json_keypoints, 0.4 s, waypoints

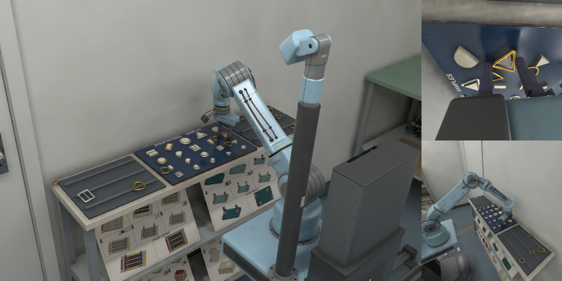R 623 -162 873, -1 1 -100, -97 -24 1, 38. Base. Camera -662 1002 1847, 65 -56 -51, -64 -77 3
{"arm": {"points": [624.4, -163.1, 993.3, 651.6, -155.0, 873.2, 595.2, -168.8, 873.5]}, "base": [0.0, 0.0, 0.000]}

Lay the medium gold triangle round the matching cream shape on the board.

{"arm": {"points": [623.5, -162.8, 985.2, 646.3, -156.2, 865.1, 599.4, -167.9, 865.3]}}
